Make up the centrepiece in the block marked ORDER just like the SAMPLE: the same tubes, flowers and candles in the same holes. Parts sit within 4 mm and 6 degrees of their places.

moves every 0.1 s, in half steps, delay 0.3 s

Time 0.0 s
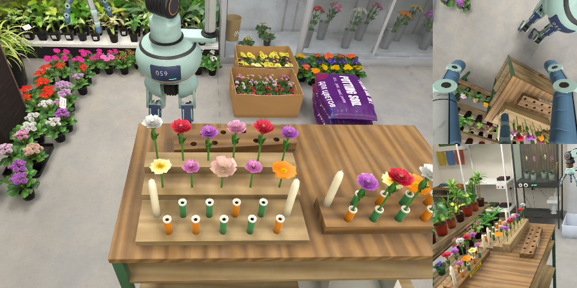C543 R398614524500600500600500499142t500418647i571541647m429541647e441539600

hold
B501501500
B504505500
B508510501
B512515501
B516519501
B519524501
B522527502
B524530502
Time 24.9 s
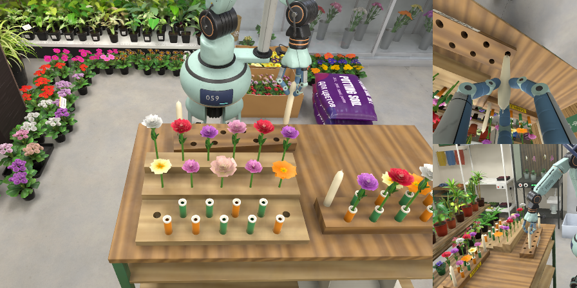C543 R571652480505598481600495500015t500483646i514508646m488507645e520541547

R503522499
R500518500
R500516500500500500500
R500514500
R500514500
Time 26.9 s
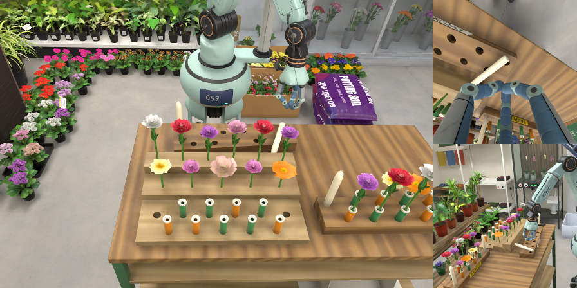C543 R571668481504599484600496500000t500490644i502501640m494507644e527545538

Rt500504500i497499501m504498500
Rt500504500i496498500m504498500
Rt500505500m504497500
Rt500503499i495497498m504497498
Rt500504498i493496496m507496496
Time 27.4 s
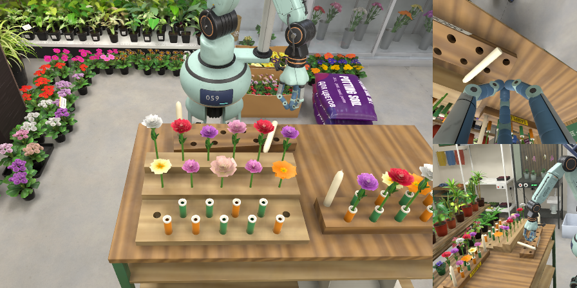C543 R572668481504599484600496500001t500491647i507504647m493504647e527545538

Rt500505497m507496496
Ri493496496
R500498500500498500500t500504498
R497482496503488504500t500497500i501501499m499501499
R491466491505478504500t500483500i515509500m485509500
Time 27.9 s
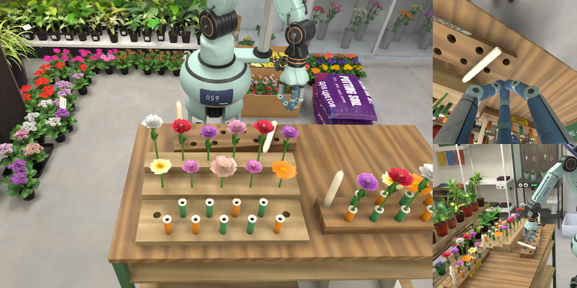C543 R572668481504599484600496500000t500492647i506503647m494503647e527545538

R479468479506470505500t500479500i519512499m477514499
R467478467506468505500t500477500i523514500m478513500
R461490460508466506500t500485500
R460496457508464506500m493504500
R459500456506464505500i504502500
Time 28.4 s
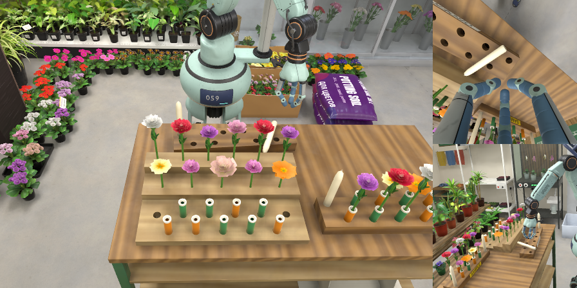C543 R568662478503599488598499518030t500475647i519511647m480512647e524544538

R459502456506466505500
R460504457507466503500
R463510461507466503500
R471526471505472503500
R483542483504480502500
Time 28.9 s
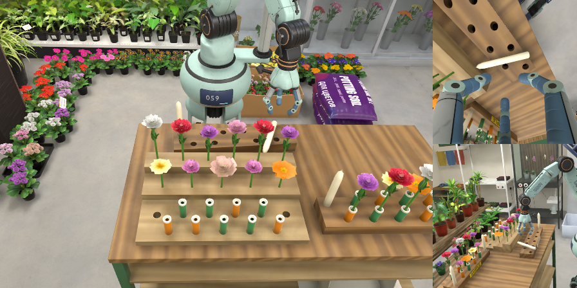C543 R557661466501600496587501549055t500464647i531518647m469518647e523547531

R494558493501490503500
R499566497499496502500
R500554500
R500534500
R502516501
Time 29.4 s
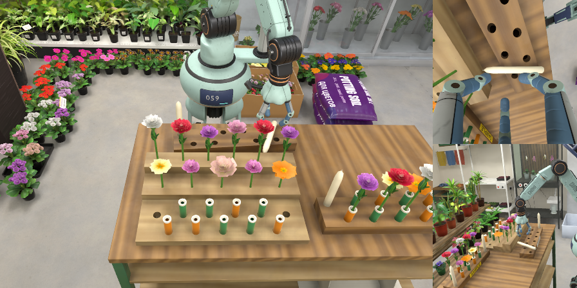C543 R552672461500600500576500565056t500464647i531518647m469518647e525553521

R502508501
hold
R500500500
hold
hold
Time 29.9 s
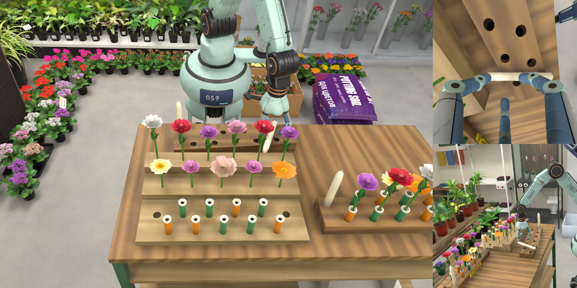C543 R552679461500600500576500565056t500464647i531518647m469518647e526555518

R498512499
R496526498
R496540500
R497550501
R500544500
R500534500
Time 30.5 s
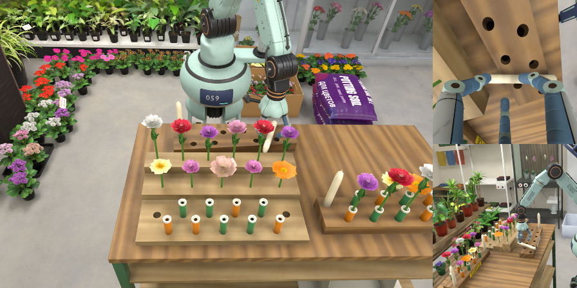C543 R551684461500600500576500565056t500464647i531518647m469518647e527557516

R500522500
R500512500
Rt500506500i496497500m505497500
R500506500498502499500i496498500
Rt500506500m505497500
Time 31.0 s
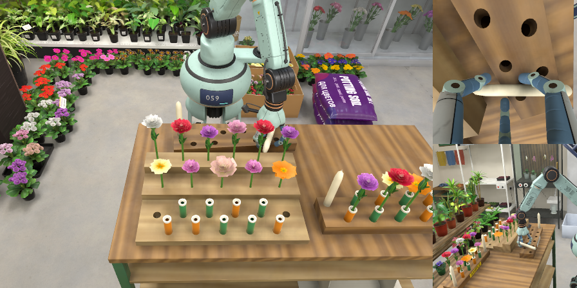C543 R551692461500600500576500565056t500464647i531518646m469518647e529561512

Rt500506500m505497500
Rt500506500i496498501m506498500
Rt500506499m506498499
Rt500506499i500501500m507498499
Rt500506500m508498499
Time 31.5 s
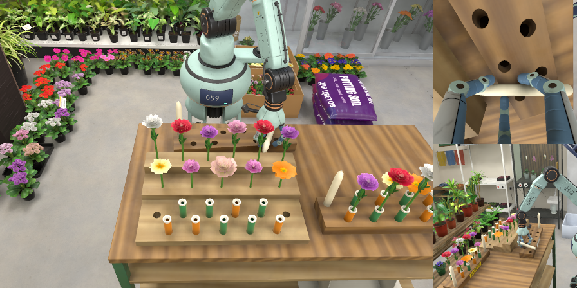C543 R551692461500600500577500564045t500473647i530517646m473514648e529561512

Ri500501500
Rt500504500i500501501m507498499
R500504500t500505500i501501501m507498499
Rt500501500m507498499
Rt500502499i498499500m505499498
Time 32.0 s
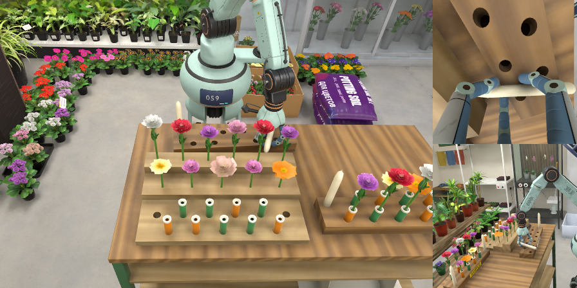C543 R551692461500600500577500564038t500481647i532518646m478511648e529561512

Rt500505497i492496499m509496496
Rt500509496i488494497m512494494
Ri488494497m513494494
Rt500509497i493496499m514493494
Rt500508497i498500501m512492495
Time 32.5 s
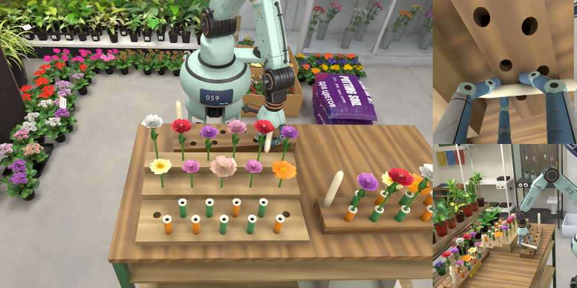C543 R551692460500600500577500564031t500483646i528516645m480510647e529561511

Ri500501501m512491495
Rm511490494
hold
Ri499502500m510488494
hold
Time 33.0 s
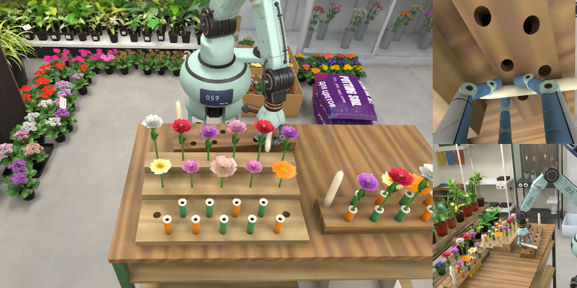C543 R551692461500600499577500564026t500485646i523512644m481512647e529561512

Rt500508496i496501500m513485492
R501500498t500511495i493499499m516483490
R501496498i493499498m516483489
R501492498t499510495i497501499m513485491
R500488500t499508496i501504500m510487493
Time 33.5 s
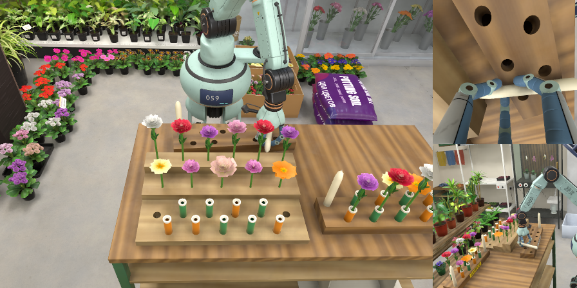C543 R551692461500600500577500564025t500485646i522512644m481511647e529561512

R500484500t499508496i502504501
R500482500t499508496m512487493
R500478500t499508496m514486492
R500478500
R500484500
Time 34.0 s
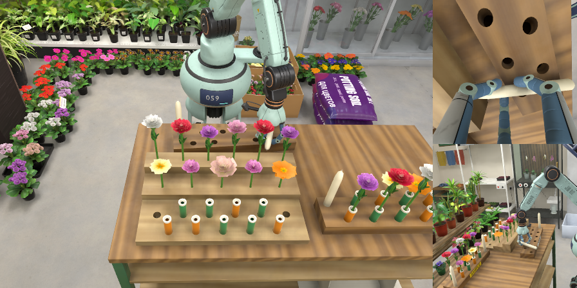C543 R551689460500600499577500564027t500485646i523514645m480510647e528559513

hold
R500498500
hold
hold
hold
R502492505495500502500
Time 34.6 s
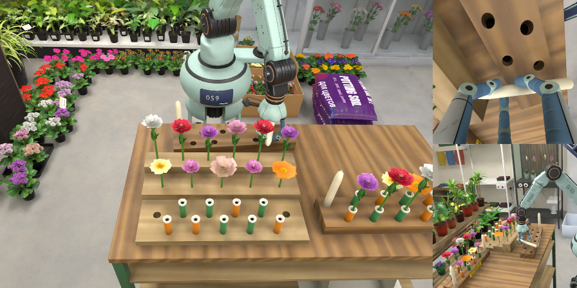C543 R551685460500600499577500564027t500485646i523514645m480510647e527558515

R505482509489500506500
R510472516479502508500t499509496i501500500m514487492
R513468519472504509500
R514466522469504510500
R517468521470502512500
R517468521470502512500
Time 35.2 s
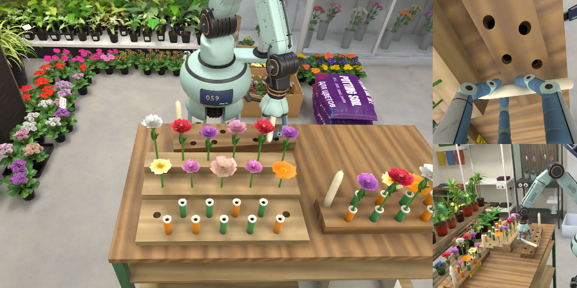C543 R552681462496599488577511563027t500485646i524514645m480510647e528552524

R515470520468504512500
R515472520469504510500
R518474519469504510500
R516476518469504510500
R516478518468504512500
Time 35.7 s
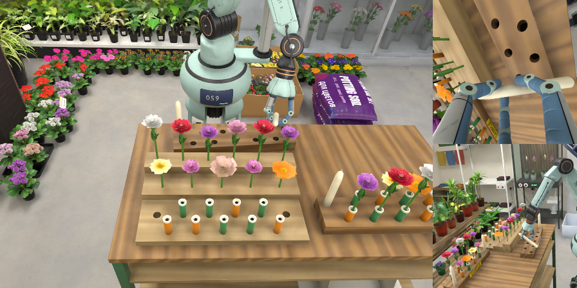C543 R556672468485590460576536554027t500485646i524514645m480510647e530547535

R516480518466504511500
R518484519469504510500
R517486521469504510500
R517486521469504510500
R516488518468502512500
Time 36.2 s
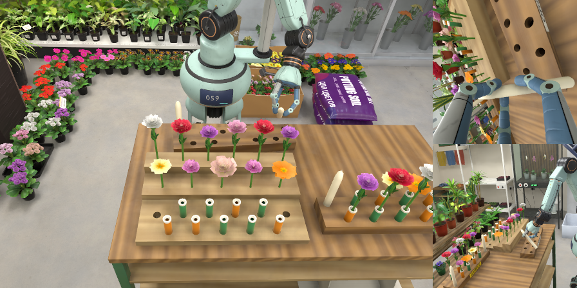C543 R560665472475573436573558537027t500485646i524514645m480510647e537547540

R515492520468502512500
R515494520469504510500
R516496518469504510500t499508496i499502500
R516500518468504512500
R516500518470504512500
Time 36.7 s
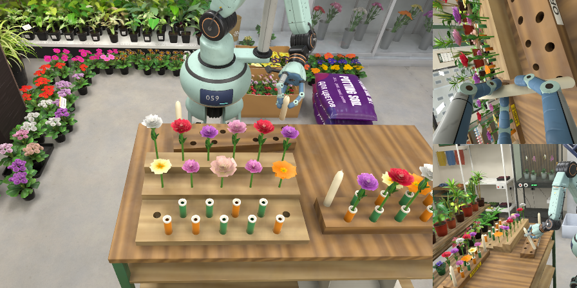C543 R565661478467548419567573516027t500485646i524514645m480510647e551553541

R517502521469504510500
R515504520469502510500
R513504515473502510500
R509504509481502507500
hold
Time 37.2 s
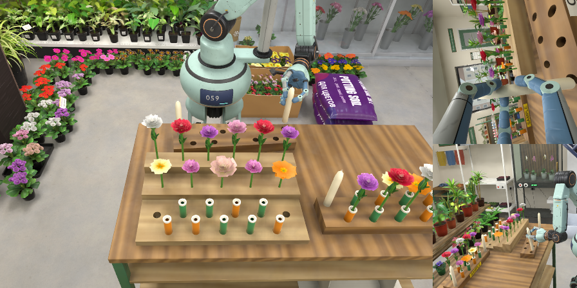C543 R569661482460519410559580491027t500485646i524514645m480510647e569566541

R499502502497500501500
R499500502
hold
hold
hold
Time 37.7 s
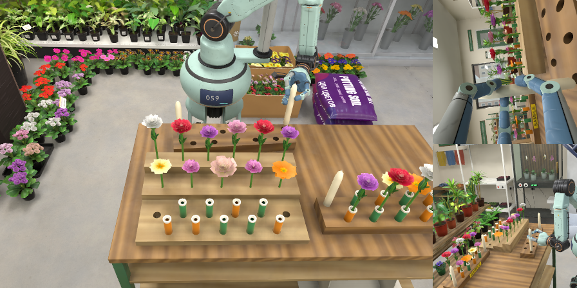C543 R570661484459507409555581481027t500485646i524515645m480510647e574572541

R498502499
R495504497498500499500
R494508495
R494510495499500497500
R495510496
R497510496
R500510500t499509496i499500500
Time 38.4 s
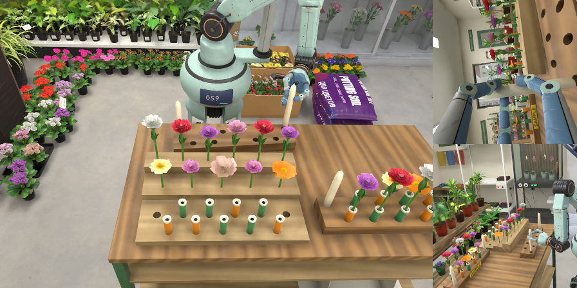C543 R569662484459506409556581481027t500485646i524515645m480510647e575573540

R502510501
R500510500
R500508500
R500508500
R500510500
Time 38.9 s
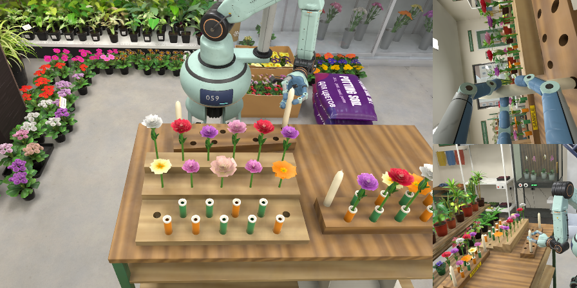C543 R569665483459507409556580480027t500485646i524514645m480510647e576575539

R500512500
R500510500
R500510500
R500512500
R500512500
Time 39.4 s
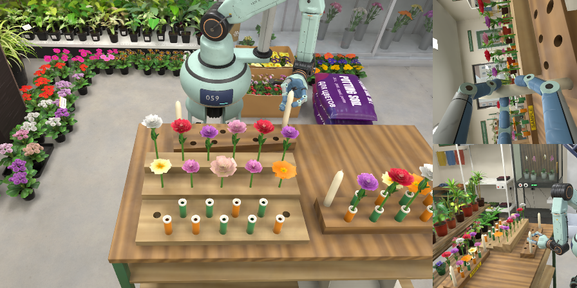C543 R569668483459507409556580481027t500485646i524514645m480510647e578577539

R500512500
R500510500
R500510500
R500510500
R500508500
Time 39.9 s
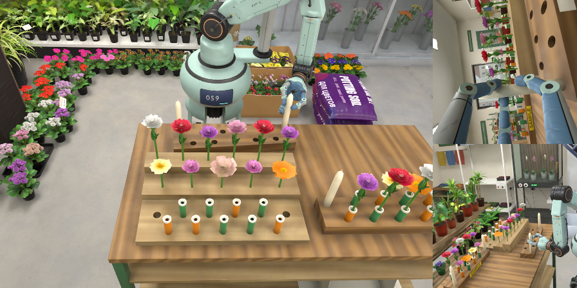C543 R569671483459507409556580480027t500485646i524514645m480510647e580580538

R500506500
R500504500
hold
hold
Rt499506497i500501500m509491495
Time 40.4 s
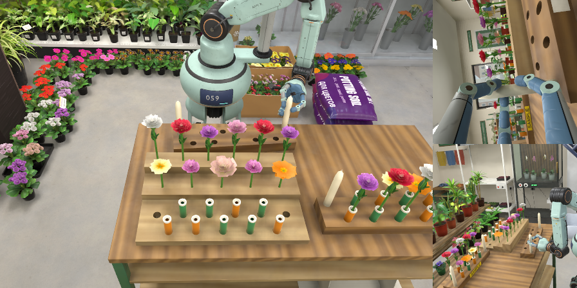C543 R569673483459507409556580480027t500485646i524514645m480510647e581582537

Rt500501499i500501500m502498499
Rt500498500i501501500m499501500
Rt500497500i503502500m497502500
Rt500491500i507504500m494503499
Rt500480500i512507501m489507499
Rt500484500i508505501m491506499
Ri503502501m495504500
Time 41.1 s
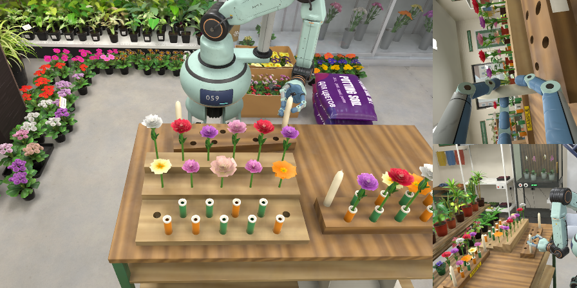C543 R569673483459507409556580481034t500480646i526515645m477512647e581582537

Rt500498500i497498501
hold
hold
hold
hold
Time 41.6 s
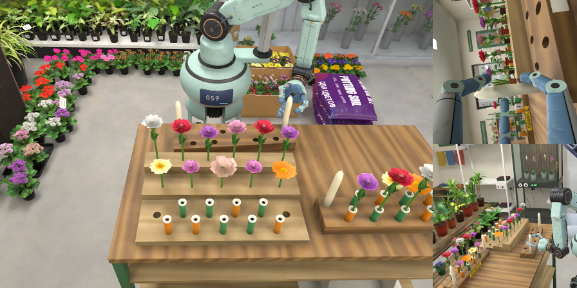C543 R569673483459507409556580481055t500465646i532519646m469517646e581582537

hold
R505488509
R508476517
R508464517
R504452511
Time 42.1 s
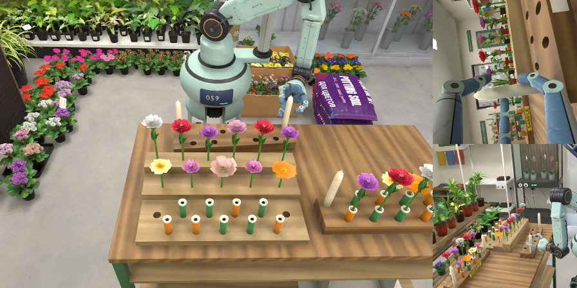C543 R569672484459507409556580481054t500465646i531518647m469517646e580581538

R500432500504500497500
R494418489507500494500t500505500i496497500m505498500
R488416474514500489500t500510500m509495500
R483424457524500482500t500506500i496498500m504498500
R480444440530502479500t500504500i496498500m504498500
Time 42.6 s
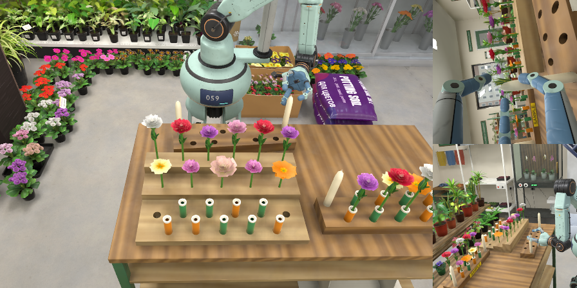C543 R570657485460510409558579483053t500466646i530517647m470517646e570566543

R479460426530502479500t500502500i496498500m503498500
R480470420530500479500t500500501i498499500m501500500
R479476417530500479500t500503499i495497498m505497498
R476478418530502479500t500501500i498499500m501499500
R475478417530502479500t500504498i494497498m505497498
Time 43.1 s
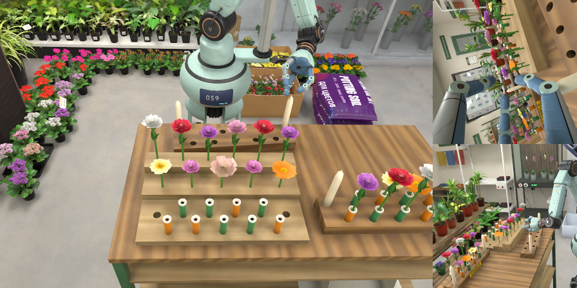C543 R565643468464541416572569502038t500474646i524514647m477513646e540547543

R472476418530502479500t500507498i491495497m509495497
R472474418532502479500t500499501i501501501m499501501
R473474421531502481500i503502502
R472476423529502480500
R471480420529502480500
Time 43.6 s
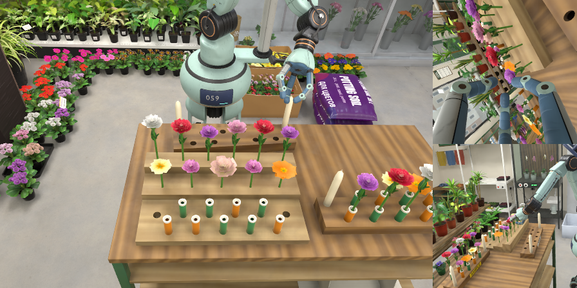C543 R558637446473569433585550517024t500479645i517510644m484510644e526544541

R471484420531502481500
R474490419531502481500
R473492417531504481500
R473498417531504481500
R475504416531504481500
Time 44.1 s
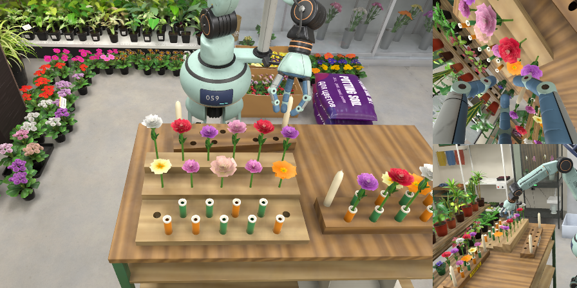C543 R550633425486589457593527525034t500474647i522513647m478513647e524549527

R476512418528504482500
R477520425525504485500
R478536430514502489500
R480556433
R485576442
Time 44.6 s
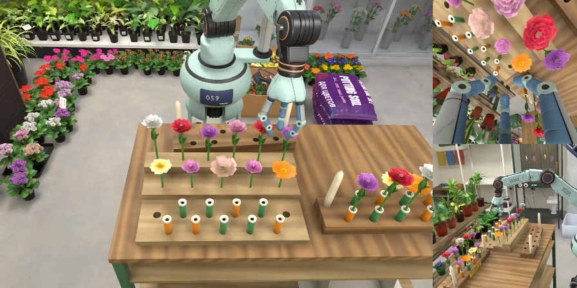C543 R543635403500599484597504526035t500474647i522513647m478513647e524573499

R489592453
R494600466
R495602478500500500500
R497594488
R499580493502500501500
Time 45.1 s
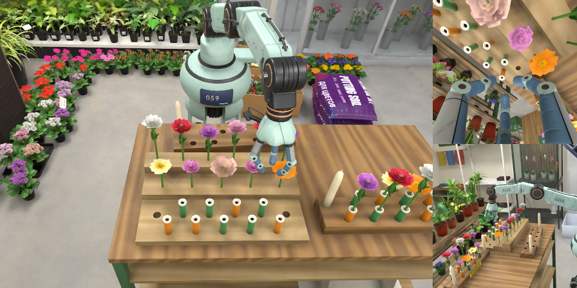C543 R539657390502599486597501526035t500474647i522513647m478513647e523597485

R500554496
R501534498
R500516500
R500506500
hold
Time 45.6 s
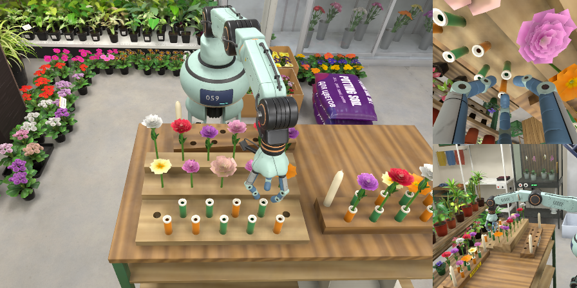C543 R539676388502599487597501526035t500474647i522513647m478513647e523606482

hold
hold
R500508500
R499520502
R499534502
R500542500
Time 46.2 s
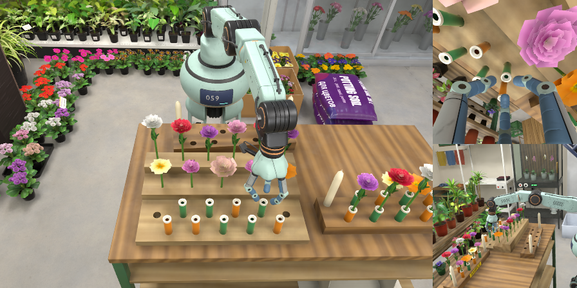C543 R539677388502599487597501526035t500474647i522513647m478513647e523606482

R500538500
R500530500t500505500i496497500m504497500
R500518500t500504498i496497498m504497498
R500510500t500504500i497498500m504498500
Rt500503499i496498499m504498499
